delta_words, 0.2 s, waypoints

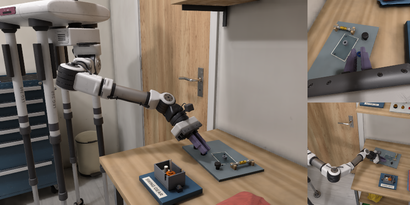R 168 375 785, 58 61 -53, -67 0 -74, 11. Base. Camera 428, -1 25 97, 100 3 0

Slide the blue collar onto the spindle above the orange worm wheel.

R left 12 up 8 near 14 cw 1 close 5 B500500500
